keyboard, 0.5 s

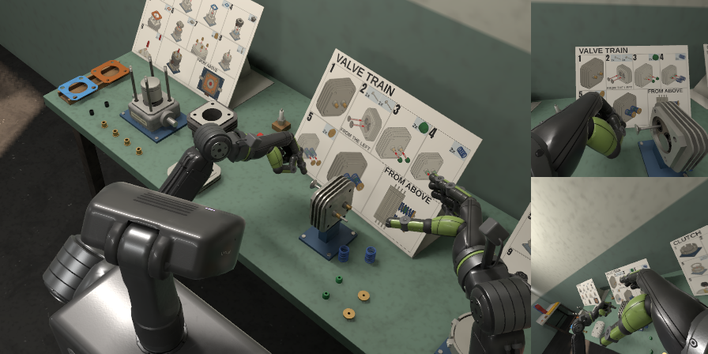R 231 726 666, -72 22 66, 68 0 74, 96, tips 15 -12 123, 21 106 124, 4 106 125, -13 107 122, -28 104 102. L 79 994 1005, 62 76 -21, -55 23 -80, 0, tips 24 -46 83, 17 -50 125, 6 -44 79, -10 -40 68, -22 -39 63. Base. Camera 1127, 0 71 70, 100 0 0

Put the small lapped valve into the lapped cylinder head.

L> d2 f6 s2 k6 l2 thumb -1 1 -2 middle 0 0 -4 little 0 0 -1
